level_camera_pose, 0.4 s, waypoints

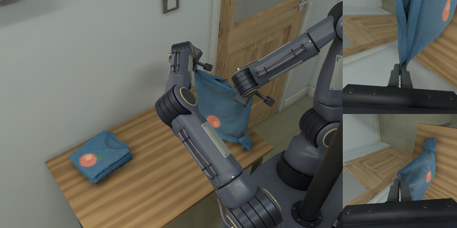R 266 771 906, 25 74 62, -52 64 -56, 3. L 74 772 1085, 22 74 64, -52 64 -56, 4. Base. Camera 1105, -2 69 72, 100 2 0
R567693477525574562448564444003 L519693521522574564448564444004 B500500500

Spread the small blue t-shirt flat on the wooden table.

R558704467527575560448564444004 L510704512526574562448565444004
